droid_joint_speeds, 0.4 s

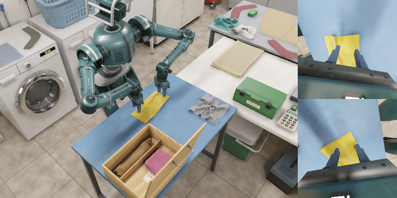R joints 79 42 -102 129 71 -79 13, 312 -124 856, 0 2 -100, -97 23 0, 50. L joints 83 33 -104 120 76 -76 -13, 342 87 855, -1 -2 -100, 98 -21 0, 45. Torso joints 396. Base. Camera 1154 -869 2084, -49 50 -72, 74 67 -4

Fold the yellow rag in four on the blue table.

[-0.08, -0.16, 0.03, 0.10, -0.09, -0.08, 0.91, 0.55, 0.07, -0.19, -0.01, -0.33, 0.17, 0.07, -0.81, 0.56, 0.004, 0.000, 0.000, 0.000]
